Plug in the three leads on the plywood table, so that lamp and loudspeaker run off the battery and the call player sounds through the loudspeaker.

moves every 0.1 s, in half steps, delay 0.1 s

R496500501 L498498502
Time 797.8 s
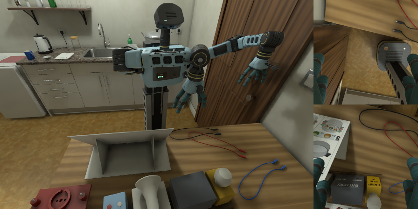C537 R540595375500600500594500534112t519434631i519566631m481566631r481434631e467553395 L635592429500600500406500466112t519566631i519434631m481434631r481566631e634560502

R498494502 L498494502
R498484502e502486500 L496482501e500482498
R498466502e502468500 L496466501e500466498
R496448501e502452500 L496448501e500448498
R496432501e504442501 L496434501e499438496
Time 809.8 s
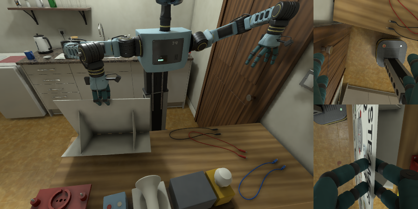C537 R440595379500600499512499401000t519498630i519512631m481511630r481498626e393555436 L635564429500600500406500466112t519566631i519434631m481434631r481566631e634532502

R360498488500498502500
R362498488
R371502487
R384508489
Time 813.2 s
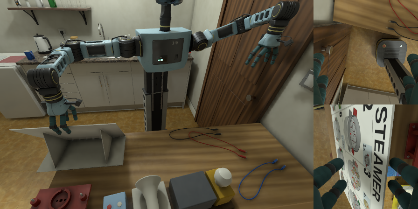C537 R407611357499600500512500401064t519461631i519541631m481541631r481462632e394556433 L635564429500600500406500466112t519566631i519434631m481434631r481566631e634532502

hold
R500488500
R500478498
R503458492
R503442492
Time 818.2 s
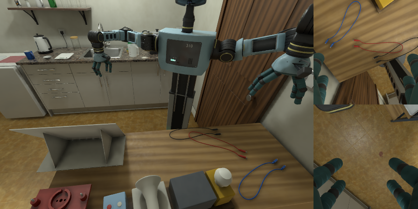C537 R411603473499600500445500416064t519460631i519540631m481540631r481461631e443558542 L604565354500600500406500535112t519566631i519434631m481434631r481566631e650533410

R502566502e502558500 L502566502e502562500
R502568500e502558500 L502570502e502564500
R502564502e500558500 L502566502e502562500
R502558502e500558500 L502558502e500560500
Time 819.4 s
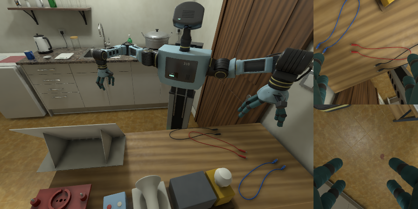C537 R411630473499600500445500416064t519460631i519540631m481540631r481461631e443585542 L604591354500600500406500535112t519566631i519434631m481434631r481566631e650559410

hold
hold
hold
hold
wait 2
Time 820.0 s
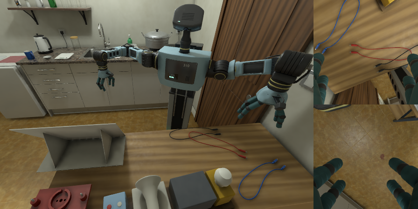C537 R411631473499600500445500416064t519460631i519540631m481540631r481461631e443587542 L604592354500600500406500535112t519566631i519434631m481434631r481566631e650561410

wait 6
Lt500491500i500502499m500502499r500498499
Lt500486502i500512503m500512503r500488503
Lt500485501i500521505m500521505r500488503
Lt500483500i500521505m500521505r500486503
Lt500486499i500521503m500521503r500489502
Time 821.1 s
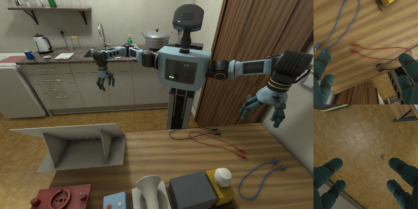C537 R411631473499600500445500416064t519460631i519540631m481540631r481461631e443587542 L604592354500600500406500535090t519552632i519446634m481446634r481557633e650561410

Li500521501m500521501r500491500
Li500521500m500521500r500493500
Li500521498m500521498r500494499
Li500520497m500520497r500493499
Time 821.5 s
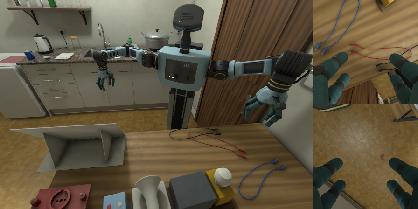C537 R411631473499600500445500416064t519460631i519540631m481540631r481461631e443587542 L604592354500600500406500535054t519540631i519470636m481470636r481546634e650561410

Li500520496m500520496r500494499
Li500519494m500519494r500493498
Li500519493m500514494r500494498
Li500514493m500510495r500494498
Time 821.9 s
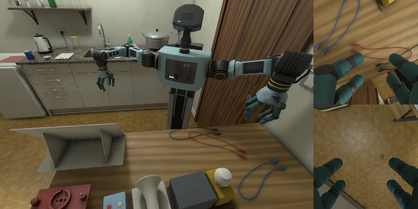C537 R411631473499600500445500416064t519460631i519540631m481540631r481461631e443587542 L604592354500600500406500535032t519540631i519492632m481492632r481539633e650561410

Li500510494m500507495
Li500507495m500506495
Li500506495m500505495
L501500504i500505494
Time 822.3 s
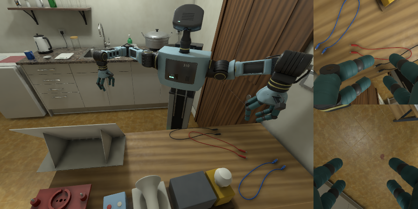C537 R411631473499600500445500416064t519460631i519540631m481540631r481461631e443587542 L604592354500600500406500535020t519540631i519504625m481501626r481535631e650561410

Li500504495
L501498504i500503495
Li500503494
Li500503494
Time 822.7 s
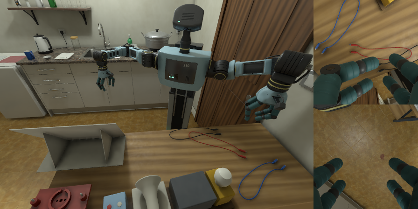C537 R411631473499600500445500416064t519460631i519540631m481540631r481461631e443587542 L604592354500600500406500535015t519540631i519509619m481503623r481534631e650561410

Li500503494
Li500503495
hold
L506504501500502500500i500501498
L514512500502504500500e504518497
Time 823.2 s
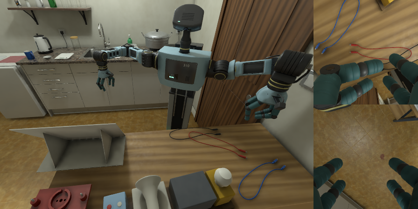C537 R411631473499600500445500416064t519460631i519540631m481540631r481461631e443587542 L604592354500600500406500535011t519540631i519513612m481503623r481534631e650561410

L531528496506510501500e510534497
L551546493510518503500e516550498
L572564489514524504500
L588582487518532504500
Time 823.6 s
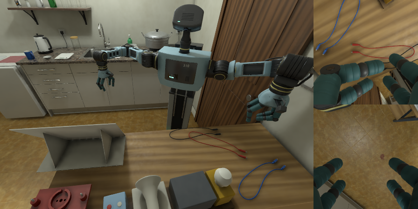C537 R411631473499600500445500416064t519460631i519540631m481540631r481461631e443587542 L607596354500600503408499539011t519540631i519513611m481503623r481534631e652565410

L601594485520536503500
L607600486522538501500
L611604484522540501500
L611604484522540499500
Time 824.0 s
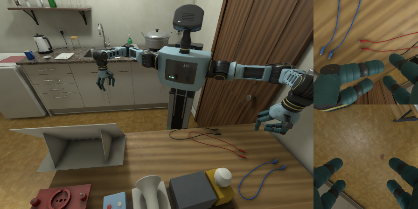C537 R411631473499600500445500416064t519460631i519540631m481540631r481461631e443587542 L621609351498599513416492554011t519540631i519513611m481503623r481534631e655573411

L611606484521540497500
L611604484521540497500
L611604484521540495500e483520474
L611604484521542493500
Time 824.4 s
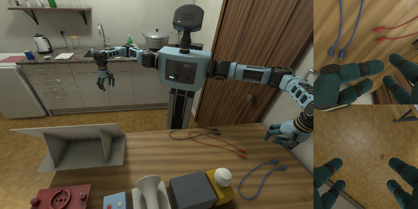C537 R411631473499600500445500416064t519460631i519540631m481540631r481461631e443587542 L638625349502597525429484569011t519540631i519513611m481503623r481534631e654576410

L605600486519540492500
L595590486517536492500
L578574490513530494500
L560556492509524493500
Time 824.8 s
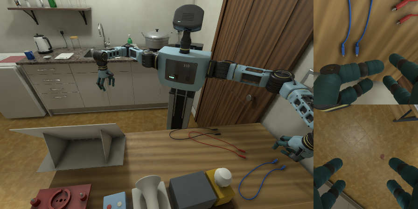C537 R411631473499600500445500416064t519460631i519540631m481540631r481461631e443587542 L655641347511593535444476580011t519540631i519513611m481503623r481534631e650579403

L539536495505516495500
hold
L510508499
hold
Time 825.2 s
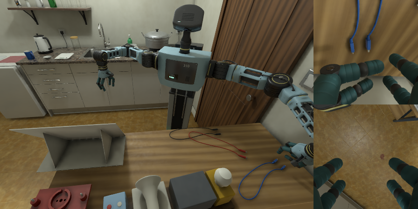C537 R411631473499600500445500416064t519460631i519540631m481540631r481461631e443587542 L663648346517591538452474584011t519540631i519513611m481503623r481534631e646581399

hold
hold
hold
L496508501499498504500
L494520503501494510500
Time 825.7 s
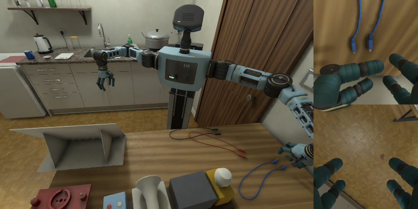C537 R411631473499600500445500416064t519460631i519540631m481540631r481461631e443587542 L663649345517591538452474584011t519540631i519513611m481503623r481534631e646581399

L487540504501490522500
L483560506500484530500
L479574507499482536500
L479582507499480536500
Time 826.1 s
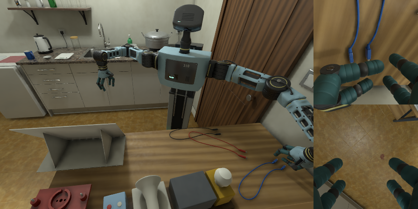C537 R411631473499600500445500416064t519460631i519540631m481540631r481461631e443587542 L661655346505592539451468581011t519540631i519513611m481503623r481534631e644584397

L481580508500484530500
L485572506499488522500
L489560507498494514500
L493546507
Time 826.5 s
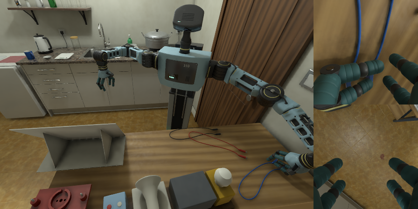C537 R411631473499600500445500416064t519460631i519540631m481540631r481461631e443587542 L657667347487591539450460577011t519540631i519513611m481503623r481534631e639592394

L495532507
L497520508
hold
hold
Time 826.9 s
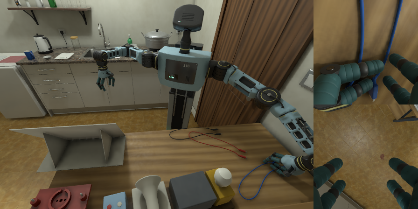C537 R411631473499600500445500416064t519460631i519540631m481540631r481461631e443587542 L657672348485591538450459577011t519540631i519513611m481503623r481534631e638596393

hold
hold
Lm500499501
Lm500498501r500488500
Lm500497502r500488501
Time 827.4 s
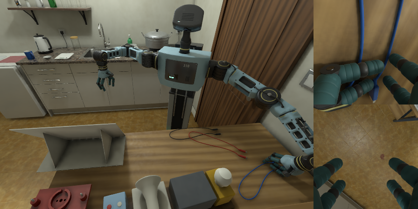C537 R411631473499600500445500416064t519460631i519540631m481540631r481461631e443587542 L656673348485591538450460577011t519540631i519513611m481504622r481534631e638596393

Lm500496502r500484498
Lr500484497
Lm500496503r500484497
Lr500484495
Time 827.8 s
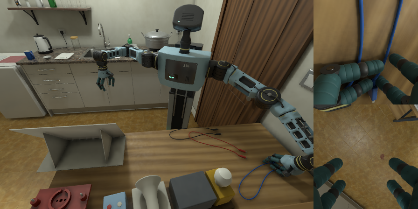C537 R411631473499600500445500416064t519460631i519540631m481540631r481461631e443587542 L656673348485591538450460577011t519540631i519513611m481502623r481520631e638596393

L502502502m500498502r500483494
Lm500501500r500482493
Lm500503499
Lm500506497
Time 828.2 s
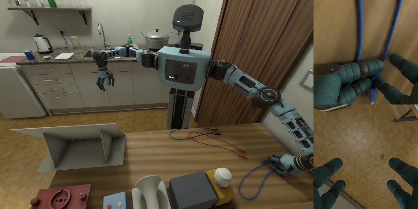C537 R411631473499600500445500416064t519460631i519540631m481540631r481461631e443587542 L656672348485591538450460577011t519540631i519513611m481501624r481517631e638596393

Lm500508496
hold
hold
L502498502
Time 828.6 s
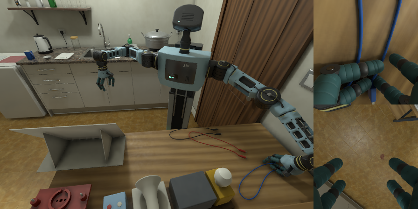C537 R411631473499600500445500416064t519460631i519540631m481540631r481461631e443587542 L656672348485591538450460577011t519540631i519513611m481501624r481517631e638596393

L502492502
L502480502
L502468502
L502462502
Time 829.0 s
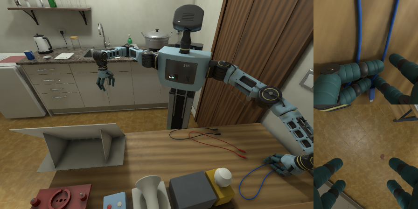C537 R411631473499600500445500416064t519460631i519540631m481540631r481461631e443587542 L657671348485591538450460577011t519540631i519513611m481501624r481517631e639595394

L500464502
L499476504
hold
L500494502
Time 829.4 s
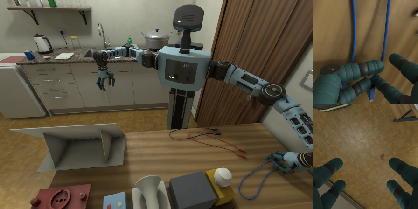C537 R411631473499600500445500416064t519460631i519540631m481540631r481461631e443587542 L657666348485591538450460577011t519540631i519513611m481501624r481517631e642592395

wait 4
L500498502
hold
hold
L496492501
L492486503498502500500
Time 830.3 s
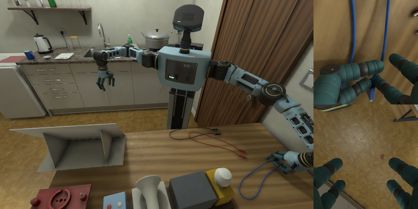C537 R411631473499600500445500416064t519460631i519540631m481540631r481461631e443587542 L657666348485591538450460577011t519540631i519513611m481501624r481517631e642592396

L479478505494508497500
L467472508490516497500
L446468511485526494500
L430466513479532493500
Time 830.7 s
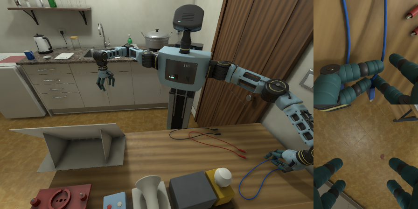C537 R411631473499600500445500416064t519460631i519540631m481540631r481461631e443587542 L653663348488592536453463580011t519540631i519513611m481501624r481517631e646588399

L416466513473538490500
L409468514471540492500
L405468516471542492500
L405468516471544494500
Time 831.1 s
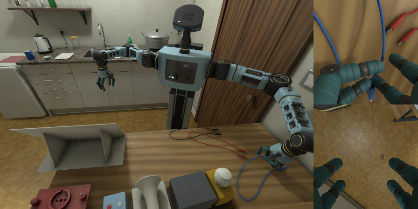C537 R411631473499600500445500416064t519460631i519540631m481540631r481461631e443587542 L641658350500597525469477592011t519540631i519513611m481501624r481517631e654585408

L405470518470544496500
L407472518470544498500
L405476518470544500500
L405480518469544502500
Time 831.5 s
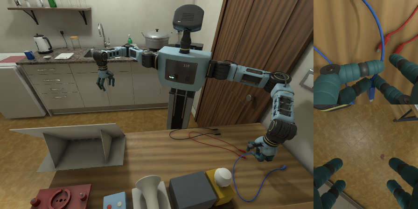C537 R411631473499600500445500416064t519460631i519540631m481540631r481461631e443587542 L627654351507599508491493599011t519540631i519513611m481501624r481517631e657585414

L405486518469544504500
L405492518469544506500
L405494518471544506500
L405498518471544508500
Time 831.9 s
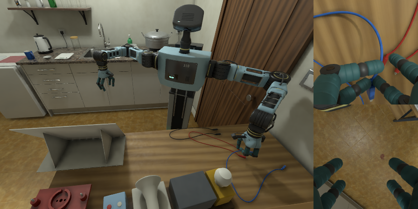C537 R411631473499600500445500416064t519460631i519540631m481540631r481461631e443587542 L612652353505599490515510598011t519540631i519513611m481501624r481517631e659586416

L405498518470544510500
L405500518470544512500
L405500518472544514500
L407500518472544514500
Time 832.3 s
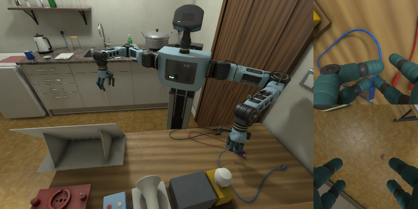C537 R411631473499600500445500416064t519460631i519540631m481540631r481461631e443587542 L597652355497596474536526590011t519540631i519513611m481501624r481517631e659586416

L407500516474544517500
L407500516473546519500
L407502516475546519500
L407502516475546521500e490496483
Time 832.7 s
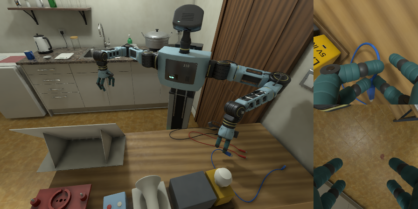C537 R411631473499600500445500416064t519460631i519540631m481540631r481461631e443587542 L582652357482591463553541574011t519540631i519513611m481501624r481517631e658586414

L407502516477544521500
L409500514479544523500
L409502514480544526500
Re498500500 L409502514480546526500e482498471
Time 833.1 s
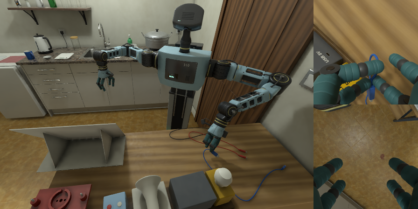C537 R411631473499600500445500416064t519460631i519540631m481540631r481461631e443586542 L567652359463583458563555555010t519540631i519513611m481501624r481517631e656586411

L407502514482546528500e478498465
L410500512482546528500e473496462
L410500510484544528500
L410498510486544528500
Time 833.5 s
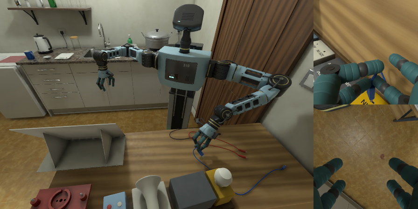C537 R411631473499600500445500416064t519460631i519540631m481540631r481461631e443587542 L552652361442573462565569533010t519540631i519513611m481501624r481517631e652586406

L410498510488544531500
L410498512490544531500
L408498510492544531500
L408496510494544531500
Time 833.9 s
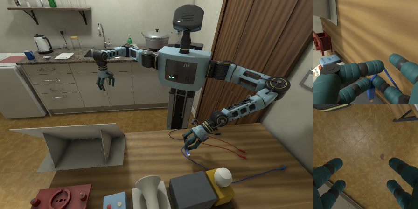C537 R411631473499600500445500416064t519460631i519540631m481540631r481461631e443587542 L537651363425560474559580514010t519540631i519513611m481501624r481517631e646586399

L408496506494544531500
L411496504494542531500e392462435
L419496503496540528500e402482449
Re500496500 L429496505497536524500e416502461
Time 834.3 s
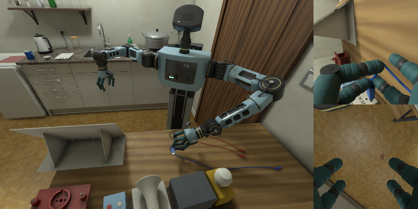C537 R411631473499600500445500416064t519460631i519540631m481540631r481461631e443587542 L522650365412546492546589499010t519540631i519513611m481501624r481517631e632580388

L445498507499528520500
L461498507500520514500
L479498505501512510500
L490498503
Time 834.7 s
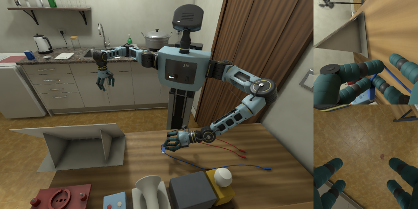C537 R411631473499600500445500416064t519460631i519540631m481540631r481461631e443587542 L513650366407537505536593493010t519540631i519513611m481501624r481517631e621581383

L498498502500502502500
hold
hold
hold
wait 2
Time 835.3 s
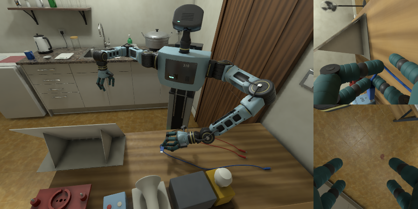C537 R411631473499600500445500416064t519460631i519540631m481540631r481461631e443587542 L512650366407536507535593492010t519540631i519513611m481501624r481517631e619581383

L504500501
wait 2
B501498503
B503493514
B506486529
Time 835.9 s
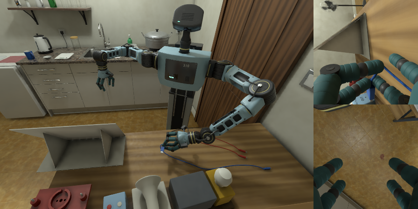C537 R410631472499600500446499416064t519460631i519540631m481540631r481461631e443587542 L513650365407535506535593492010t519540631i519513611m481501624r481517631e619581383

L498500500 B509479543
B512473555
B515468565
B517465571
